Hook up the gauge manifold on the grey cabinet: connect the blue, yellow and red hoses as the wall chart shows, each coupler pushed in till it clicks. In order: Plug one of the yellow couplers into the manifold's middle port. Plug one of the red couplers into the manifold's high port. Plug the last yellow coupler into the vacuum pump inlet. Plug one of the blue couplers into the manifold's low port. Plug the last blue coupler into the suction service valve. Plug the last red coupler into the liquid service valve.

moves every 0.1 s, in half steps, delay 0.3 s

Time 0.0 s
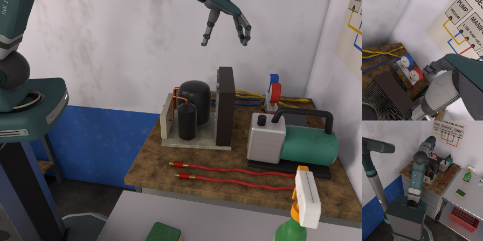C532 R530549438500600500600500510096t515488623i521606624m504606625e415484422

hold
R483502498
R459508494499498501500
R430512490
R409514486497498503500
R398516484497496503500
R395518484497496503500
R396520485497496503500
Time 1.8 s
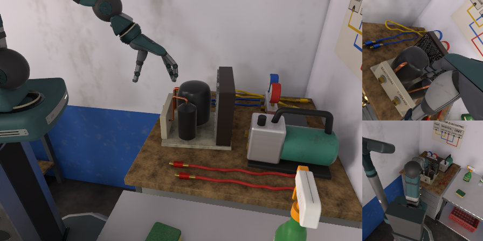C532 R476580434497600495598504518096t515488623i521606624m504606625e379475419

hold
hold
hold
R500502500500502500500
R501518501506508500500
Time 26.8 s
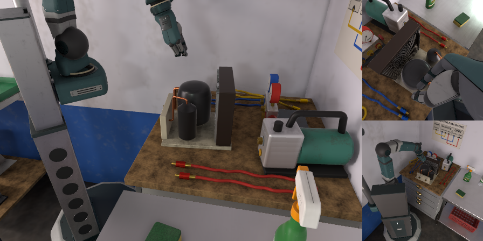C532 R501561451542577548496554416001t515535625i516559625m507544574e400475482

R500500500 B511499433
B509499438
B508499445
B507499451
B507499459
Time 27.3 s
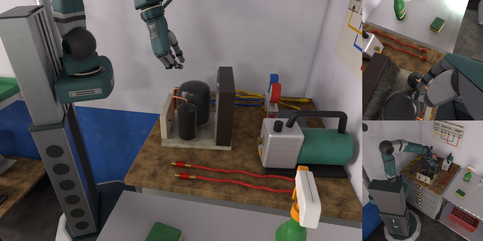C532 R496561424554577535474554420001t515535625i516559625m507544574e407475480

R501500501 B505499467
B504499476
B502500484
B501500492
R501500501
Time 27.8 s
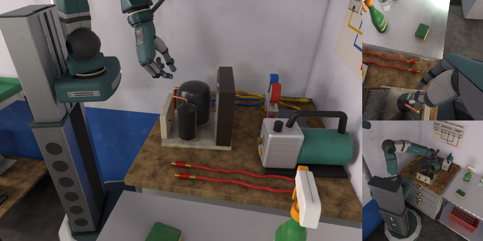C532 R490561409558577526462554425001t515535625i516559625m507544574e410475478

hold
hold
hold
R522498515500494500500t500503499i500498499
R548496531501486501500t501512496i501490496m500500498
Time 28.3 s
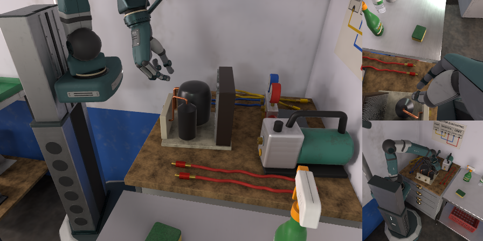C532 R489561407559577525460554426001t515535625i516559625m507544574e411475478

R569494546501480501500t500506498i500496499m499500500
R585492555501478501500t501514495i502488496m500500498
R593490562503476500500t503522490i504479490m500500497
R594490566503476500500t504526487i505476487
R594492566503478500500t500495502i499504502m500500502
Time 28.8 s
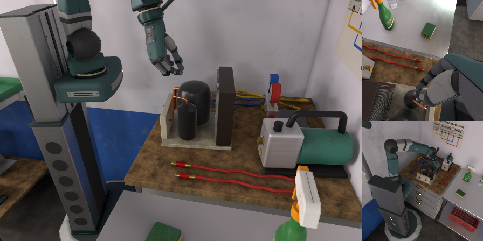C532 R501560416555577533470555422000t515542622i517553624m506544573e414475475

R596492565503480500500t501504499i501496499m500500502
R597494563503482500500t500495502i499503502m500500503
R598496562503484500500
R601506553506490503500
R605514546507496504500
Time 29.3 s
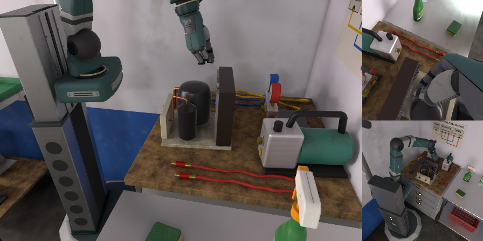C532 R525558431546577544484556419000t515541623i517554625m506544573e426477471

R607520540507500504500
R603526536506502505500
R592542531506504505500
R579562524504504504500
R556582514
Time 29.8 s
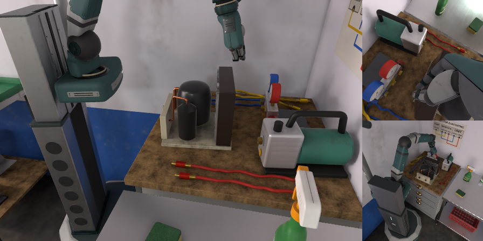C532 R550562443541576550485560421000t515538624i516556626m506544574e448484466

R534598505
R520604499
R517602497
R514586497
R508564497
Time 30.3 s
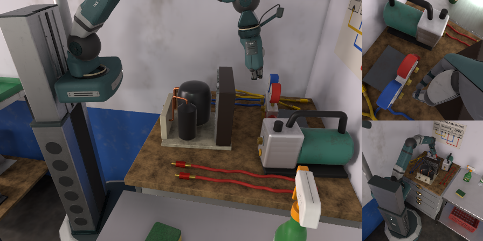C532 R564584446539576551482561423000t515538624i516556626m506544574e465495464

R503534497
R501512499500500500500
hold
R500498500
R499500499
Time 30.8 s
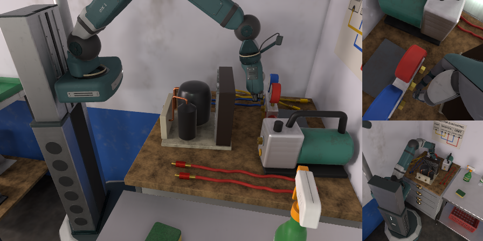C532 R566598446540576551482561423000t515538624i516556626m506544574e470501462

R504512498
R511526497
R516532498
R514530497
R514518497
R514506497
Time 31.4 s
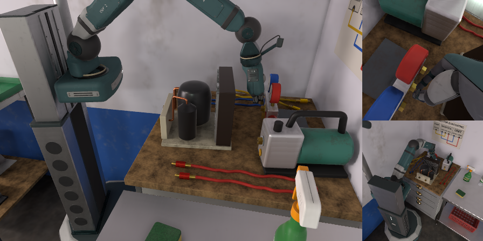C532 R568601445539576551482561423000t515538624i516556626m506544574e473504462

R515500495500502497500
R521500492
R528500491t501499500
R536500490
R541500489500502494500t502499500i500500499
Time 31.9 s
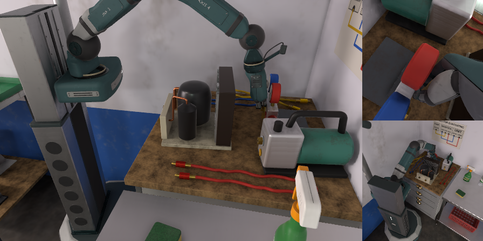C532 R570604445540576551482561423000t514538624i516556626m506544574e475507461

R545500487498502493500
R548498487
R548498487
R546500489t502503499i501496499
R545500490498502490500t503509497i502491497m500500497
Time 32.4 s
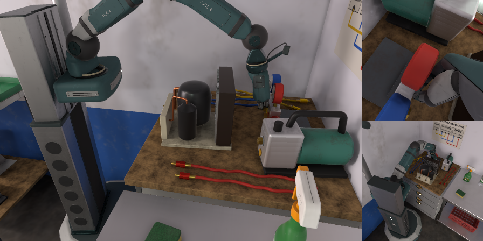C532 R572604444540576551481561423000t514538624i516557625m506544574e478510460

R537502493t503514495i503484494
R528498496t503514495i503484494m500500497
R527496498i503484494m500500497
R528498496m500500497
R525498496t502507497i503485494m500500497
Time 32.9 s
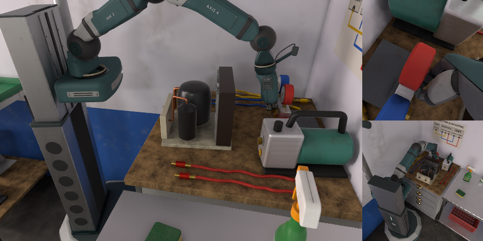C532 R578605442541576551481562423000t515545622i516556625m506544572e480514460

Rt502505498i502488495m500500497
Rt502503499i502490496m500500497
Rt501502500i501492497m500500497
R516496501t501501500
R496490510498498496500t501496501i501497499m500500501
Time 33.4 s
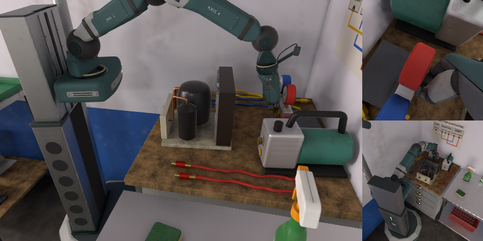C532 R580604442542576551481562423000t515546622i516556625m507544567e481515460

R477484525498492496500t501486502i500506500m500499505
R472480553496480496500t501481502i499513501m500500504
R484480578494470497500t500484501i499514501
R500482588494464497500m500500502
R507486586493464499500
